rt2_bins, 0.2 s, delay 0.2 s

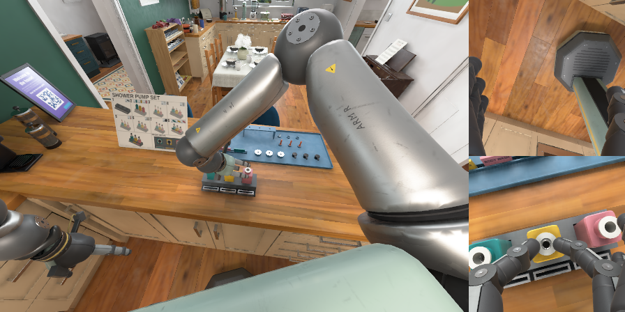R 528 -80 1071, 47 -32 -82, -50 -86 5, 13, tips 0 -17 145, 23 78 145, 0 14 146, -23 81 144. L 299 362 1038, 0 0 -100, 0 -100 0, 126, tips 0 76 145, 23 -74 147, 0 -74 147, -23 -74 147. Base. Camera 131 -14 1589, 65 -15 -75, -22 -98 0

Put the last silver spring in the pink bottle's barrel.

0 128 128 128 128 128 128 214 128 128 128 128 133 125 128 128 128 128 135 123 128 128 128 128 128 128 0 128 128 128 128 128 128 128 128 128 128 128 128 128 128 128
